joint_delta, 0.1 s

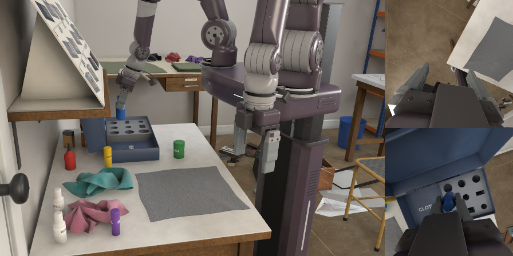R joints 48 19 48 101 -47 -11 24, 334 -443 149, 32 -14 -94, -40 -92 0, 33. L joints 29 4 34 127 0 14 -29, 270 302 222, 0 0 -100, 1 -100 0, 94. Torso joints 796. Base. Camera 772 907 574, -46 -82 -35, -88 48 3

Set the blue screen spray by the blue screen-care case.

R486534511453518503496496 L499500500499500500501500
